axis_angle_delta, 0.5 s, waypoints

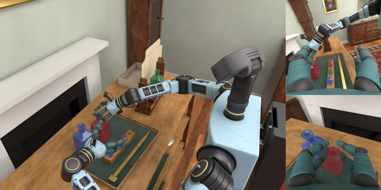R 700 -42 187, 77 31 -55, 38 -93 0, 18, tips 19 -18 131, 19 16 130, -19 21 131, -19 -21 132. L 510 122 277, -11 -99 -8, -97 12 -21, 112, tips 19 66 131, 19 -66 131, -19 -66 131, -19 66 131. Base. Camera 133 666 937, 33 -75 -58, -91 -42 2

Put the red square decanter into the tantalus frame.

right position: 0.1 -0.1 2.9; rotation: -0.56 0.51 0.65 0.1; gripper: 2.2; thumb: 0.0 -0.1 0.0; index: 0.0 0.3 0.1; middle: 0.0 -0.3 0.0; ring: 0.0 0.5 -0.1
left position: 0.2 0.0 -0.1; rotation: 0.27 0.66 0.70 0.2
base: 0.0 0.0 0.0
